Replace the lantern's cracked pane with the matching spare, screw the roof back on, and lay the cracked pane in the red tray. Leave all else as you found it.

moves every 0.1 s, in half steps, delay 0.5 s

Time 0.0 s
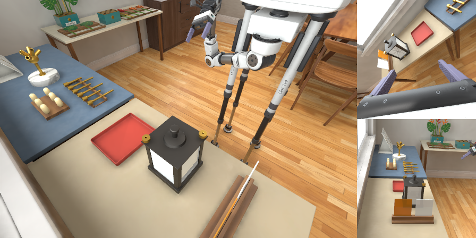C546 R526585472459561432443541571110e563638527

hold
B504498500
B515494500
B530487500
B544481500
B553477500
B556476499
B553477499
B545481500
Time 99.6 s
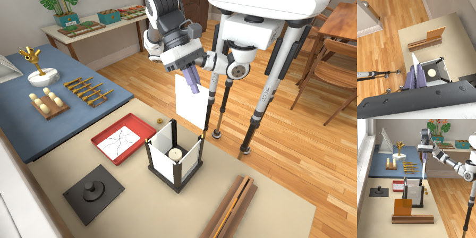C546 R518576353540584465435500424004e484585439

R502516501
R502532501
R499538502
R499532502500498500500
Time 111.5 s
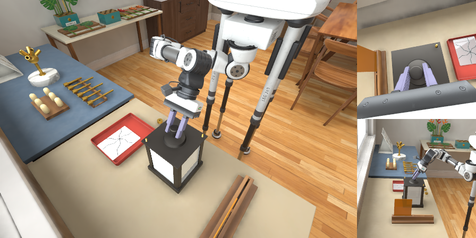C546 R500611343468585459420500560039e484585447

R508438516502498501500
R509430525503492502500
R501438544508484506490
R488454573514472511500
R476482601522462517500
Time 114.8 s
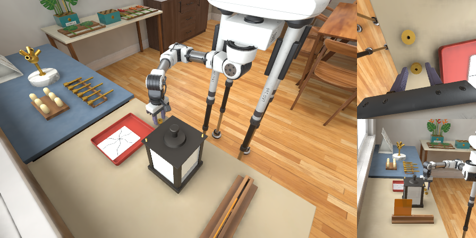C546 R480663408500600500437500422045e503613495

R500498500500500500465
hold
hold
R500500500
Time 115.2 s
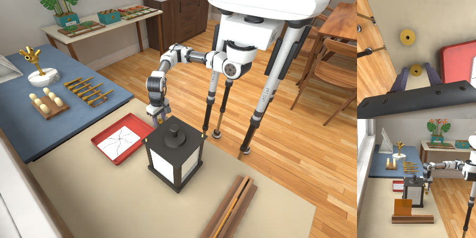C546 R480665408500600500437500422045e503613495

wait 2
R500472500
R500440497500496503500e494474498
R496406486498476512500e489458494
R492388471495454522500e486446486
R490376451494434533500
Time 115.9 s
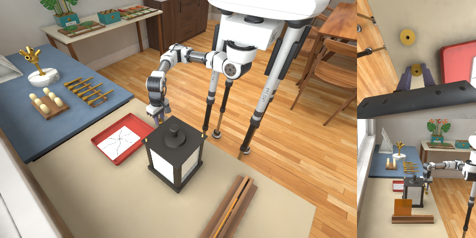C546 R480665408500600500437500422026e503613495

R489374437493426541500
R489378427496420543500
R489382420502418540500
R493390413508416532500
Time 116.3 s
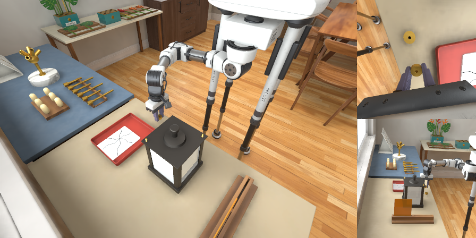C546 R480654407497600499442498419026e502609494

R493396405514416521500
R496408399521416509500
R501420393527416498500e468430383
R502440384533416488500e474426362
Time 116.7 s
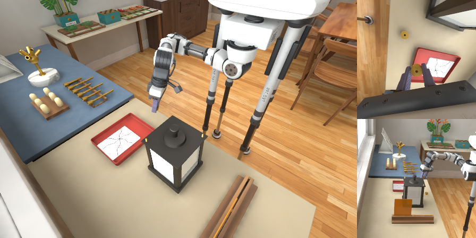C546 R478633398477597491481486403026e498596489

R505460378535418479500
R505494378534424476500
R504526388529432477500
R501550422521448483500
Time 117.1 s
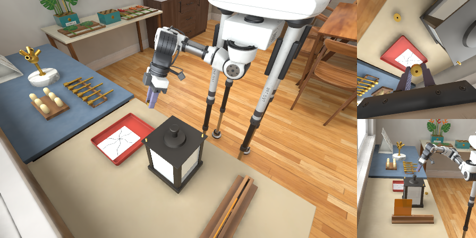C546 R477609377469593480546497411026e492584474

R499560456512466492500
R497552485504484498500
R498536496
R500516500
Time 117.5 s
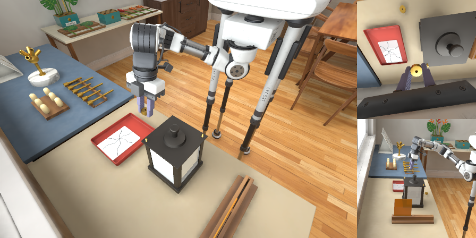C546 R478600354490599491587504450026e487573444

R500506500500500500500
hold
hold
hold
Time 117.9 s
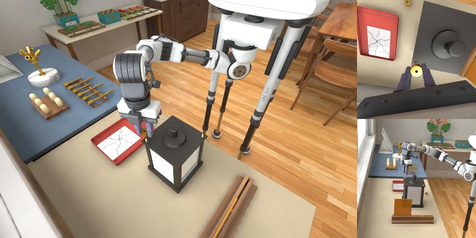C546 R478610342500600500597500475026e486578428

R500506503
R500514503
R499520502
R500520500500508500500
R500514500501550498500
R500506500500596500500
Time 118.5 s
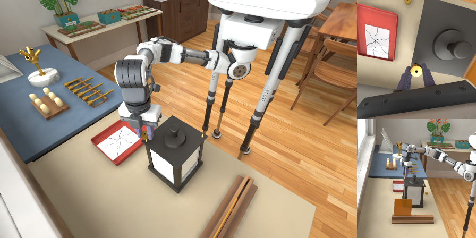C546 R478613342500600500597500476026e486579429

R502500501500624500500
R502500501500630500500
R502500501501630498500
R502500501500630500500
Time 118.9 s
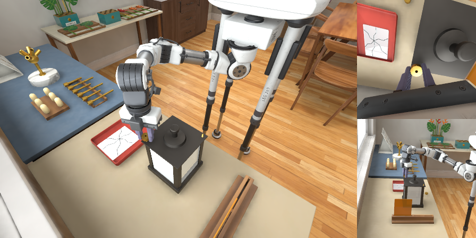C546 R478616342500600500597500474026e485581429

R500500500500630500500
R500500500500630500500
R500500500500630500500
R500500500500630500500e512468502
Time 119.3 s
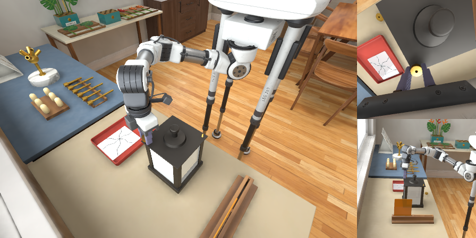C546 R478616342500600500554500416026e486578430

R500500500500630500500
R498500499500630500500e507484501
R498500499500630500500e501496498
R498500499500630500500
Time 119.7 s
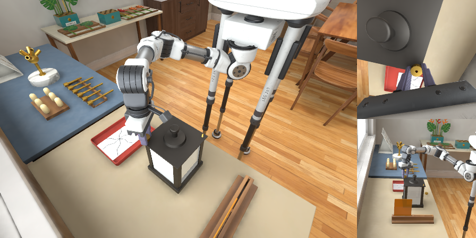C546 R478616342500600500468500405026e487574431

R498500499500630500500e499502502
R497500500500630500500
R497500500500630500500e499504502
R497500500500632500500e499504502
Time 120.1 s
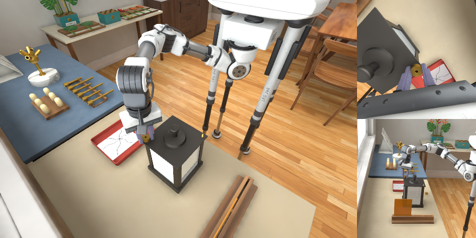C546 R478617342500600500406500465026e489568431

R497500500500632500500
R497500500500630500500e500500503
R499500502500630500500e500498503
R499500502500630500500e498506503
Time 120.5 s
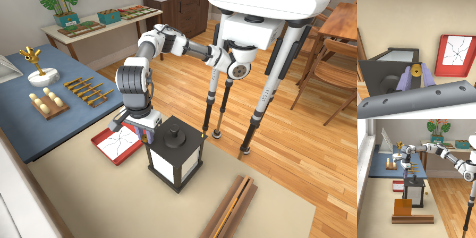C546 R478617342500600500414500550026e489568431

R499500502502632501500e499502502
R499500502502630501500
R499500502500630500500
R499500502500622500500
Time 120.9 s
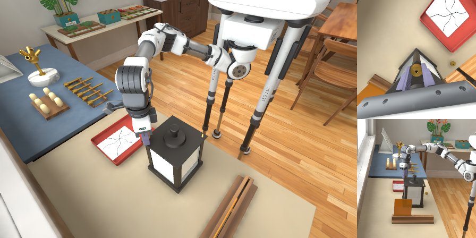C546 R478617342500600500485500599026e489568431

R499500502502582501500
hold
R499500502500506500500
hold
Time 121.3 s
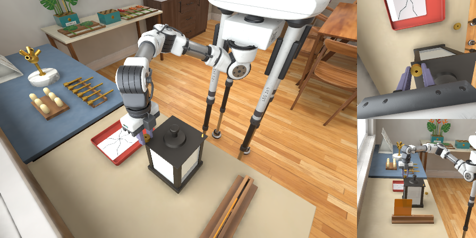C546 R478617342500600500568500573026e489568431

hold
R499500502500500500512
hold
hold
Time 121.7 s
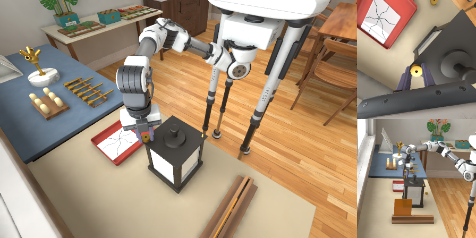C546 R478617342500600500597500524026e491563431

hold
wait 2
R500500500500474500500
R501500498500426500500
R501500498500388500500
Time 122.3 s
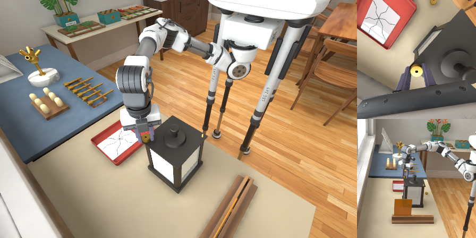C546 R478617342500600500597500524036e491563432

R501500498500374500500
R500500500500372500500e487536497
R500500500500372500500
R501500498500370500500
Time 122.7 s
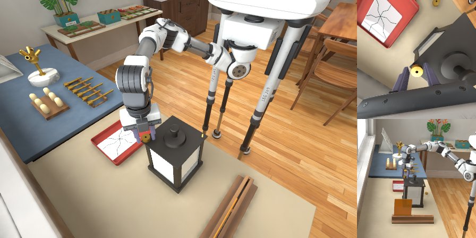C546 R478617343500600500596500529038e491564432

R501500498500370500500
R500500500499372502500
R500500500499372502500
R500500500500372500500
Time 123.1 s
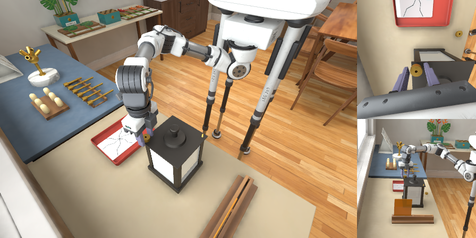C546 R478617342500600500536500593038e489569431

R501500498500370500500
R500500500500372500500e500500500
R500500500500372500500
R500500500500372500500
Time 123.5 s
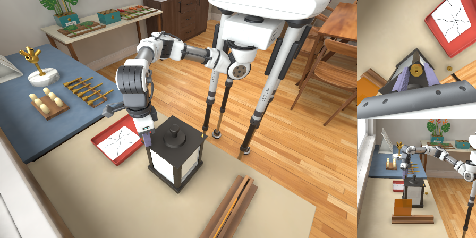C546 R478617342500600500451500587038e487575431

R500502500500370500500e498506499
R500502500500370500500e503488502
R500498500500372500500
R500498500500372500500
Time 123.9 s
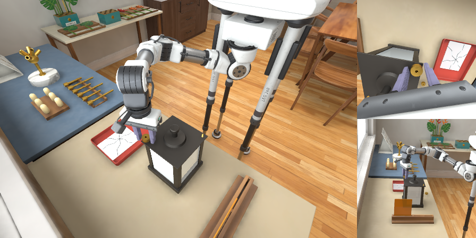C546 R478617342500600500401500517038e486578430

R500500500500372500500e500498500
R500500500500370500500
R500498500500370500500
R500502500500372500500e497512498
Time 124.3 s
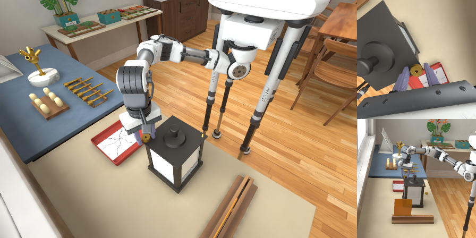C546 R478617342500600500425500434038e486578430

R498502499500372500500e503488502
R500500500500372500500
R500498500500370500500
R500502500500398500462
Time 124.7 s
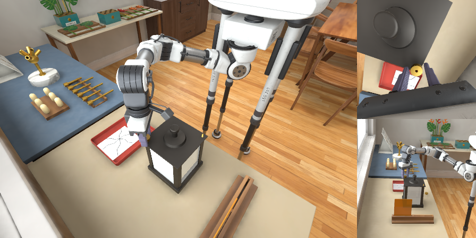C546 R478616342500600500503500400038e486578430

R500500500500444500500
hold
hold
hold
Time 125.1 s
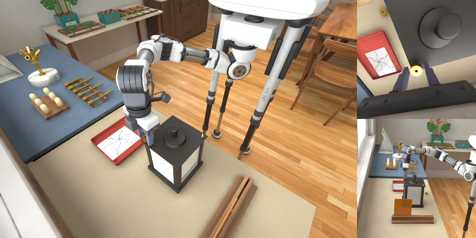C546 R478616342500600500579500438038e486578430

hold
R500502500500526500500
R500502500500574500500
R500502500500614500500
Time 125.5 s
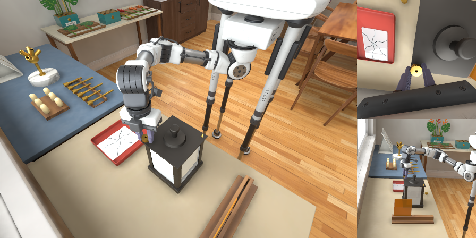C546 R478616342500600500595500470027e485580430

R500500500500628500500
R500500500500630500500
R500500500500630500500e509470505
R500500500500632500500
R500500500500632500500
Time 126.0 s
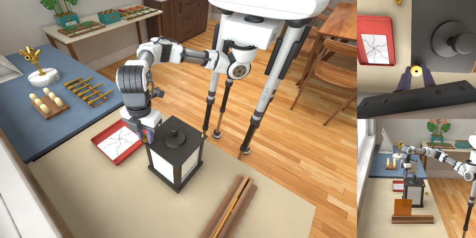C546 R478616342500600500587500451026e486579430

R500500500500630500500
R500500500500630500500
R500500500500630500500e504488501
R500500500500630500500e502496501
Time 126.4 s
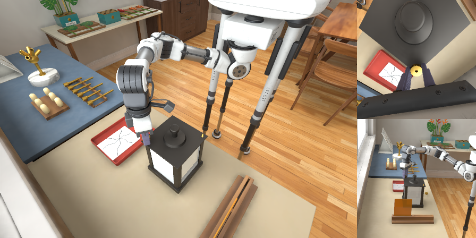C546 R478617342500600500517500402026e487574431

R500500500500630500500
R500500500500632500500e500502500
R500500500500632500500
R500500500500630500500e497506500
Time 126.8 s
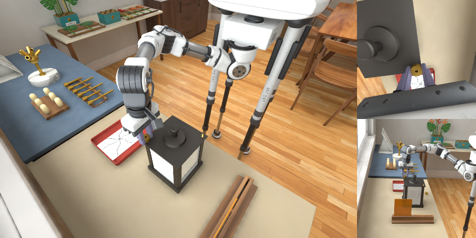C546 R478617342500600500434500425026e489569431

R500500500500630500500e499500502
R500500500500630500500e499504502
R500500500500630500500e499504502
R500500500500630500500
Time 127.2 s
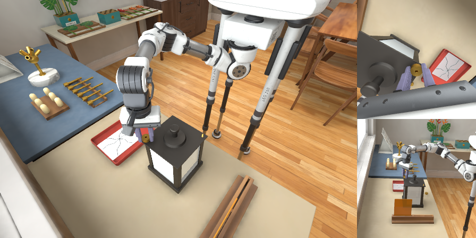C546 R478617342500600500400500504026e489568431

R500500500500632500500e499502502
R500500500500632500500e500500500
R500500500500630500500e502498501
R500500500500630500500e500500500
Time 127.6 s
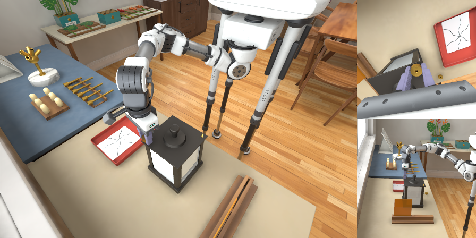C546 R478617342500600500441500581026e489568431

R500500500500630500500
R500500500500632500500
R500500500500604500500e509480502
R500500500500556500500
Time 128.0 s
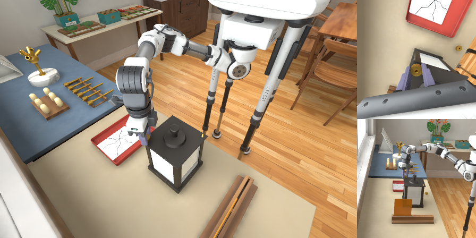C546 R478617342500600500526500597026e489568431

hold
R500500500500502500500
hold
R500500500500500500512
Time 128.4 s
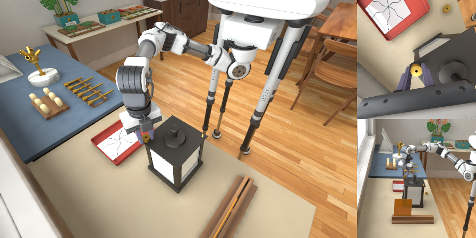C546 R478617342500600500591500540026e490566431

hold
hold
hold
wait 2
R500500500500492500500
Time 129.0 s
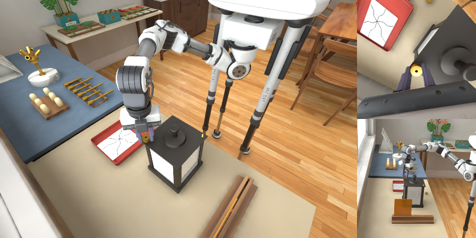C546 R478617342500600500599500517026e490565431

R500500500500454500500
R500500500500412500500
R500502500500386500500
R500500500500380500500
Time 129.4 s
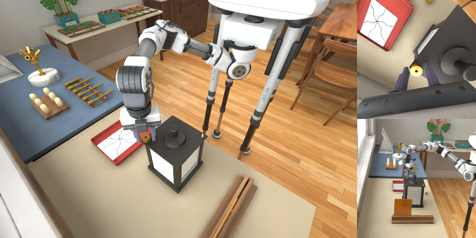C546 R478617342500600500599500517038e490565431

R500500500500378500500
R500500500500378500500
R500502500500378500500
R500500500500380500500
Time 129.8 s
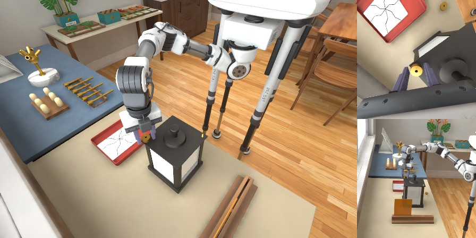C546 R478617342500600500590500544038e490567431

R500500500500380500500e492526494
R500500500500378500500
R500502500500378500500
R500500500500378500500
